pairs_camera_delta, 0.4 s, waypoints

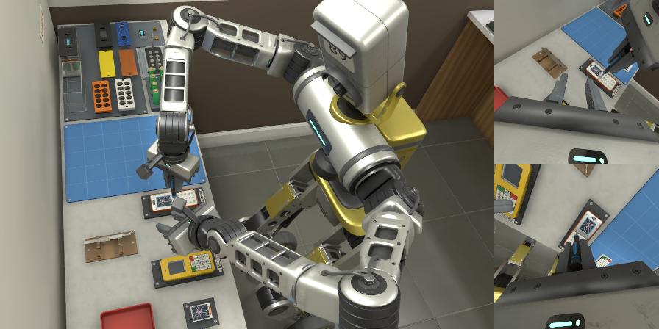R -178 49 1076, -12 61 79, -88 -43 19, 16. L -172 128 980, -65 -5 76, 65 -55 53, 34. Base. Camera 1006, 12 -61 -78

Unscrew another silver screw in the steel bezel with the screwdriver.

R: position x=+0 y=-5 z=-1 rotation rx=-5.9 ry=+29.1 rz=+37.6 grip=-15 | L: position x=+0 y=+0 z=+0 | base forward=+0 left=+0 turn_left=+0.0
